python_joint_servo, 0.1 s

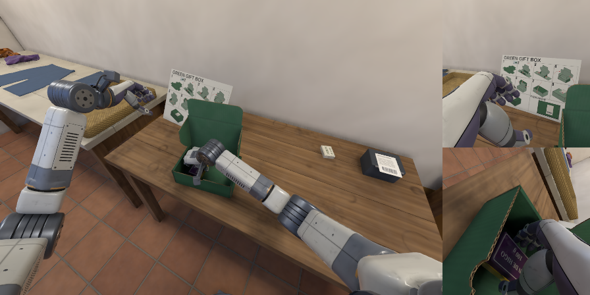R joints 40 7 -49 80 25 -63 -19, 622 32 40, 30 -19 -93, 50 86 -1, 69, tips 15 5 124, 21 89 126, 4 88 125, -12 89 122, -27 90 109. L joints 49 29 -19 95 48 -68 35, 691 175 326, 26 -54 -80, -96 -4 -29, 58, tips 15 -10 124, 21 -83 126, 4 -83 125, -13 -83 122, -28 -86 109. Torso joints 706. Base. Head -7 45. Camera 131 -10 640, 70 -9 -70, -12 -99 0
right.servo_j([0.702, 0.120, -0.849, 1.394, 0.430, -1.093, -0.328])
right.gripper.move(0.069)
right.move_thumb(0.015, 0.005, 0.124)
right.move_index(0.021, 0.089, 0.126)
right.move_middle(0.004, 0.088, 0.125)
right.move_ring(-0.012, 0.089, 0.122)
right.move_little(-0.027, 0.090, 0.109)
left.servo_j([0.856, 0.507, -0.335, 1.655, 0.843, -1.195, 0.617])
left.gripper.move(0.058)
left.move_thumb(0.015, -0.010, 0.124)
left.move_index(0.021, -0.083, 0.126)
left.move_middle(0.004, -0.083, 0.125)
left.move_ring(-0.013, -0.083, 0.122)
left.move_little(-0.028, -0.086, 0.109)
torso.move(0.706)
base.move(0.000, 0.000, 0.000)
head.move(-0.125, 0.781)

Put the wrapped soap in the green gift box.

right.servo_j([0.723, 0.127, -0.838, 1.458, 0.440, -1.166, -0.310])
right.move_index(0.021, 0.088, 0.126)
right.move_middle(0.004, 0.089, 0.125)
right.move_little(-0.028, 0.091, 0.109)
left.servo_j([0.856, 0.507, -0.334, 1.656, 0.843, -1.196, 0.618])
